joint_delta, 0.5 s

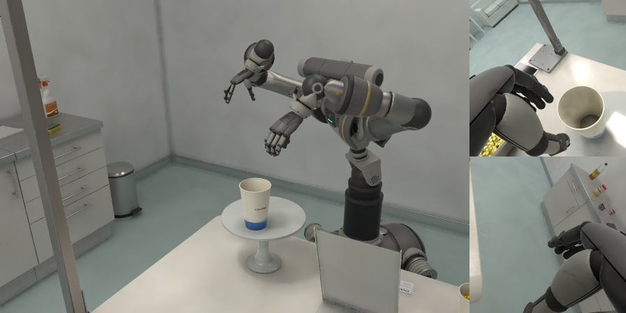R joints 126 17 -64 95 -107 111 -109, 576 13 473, 0 0 -100, 100 0 0, 81, tips 13 -10 103, 18 89 104, 3 90 105, -11 90 102, -24 88 86. L joints 18 113 18 96 104 -70 40, 561 447 442, 5 -21 -98, -93 -38 3, 41, tips 13 -14 104, 18 -68 105, 3 -68 105, -10 -68 102, -23 -70 92. Torso joints 205. Camera 919 1627 930, -18 -91 -38, -98 20 -4

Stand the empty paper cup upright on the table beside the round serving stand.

R500500501501501500501500 L266571537390528665615501t500502500i500502500m500502500r500502500l500501500
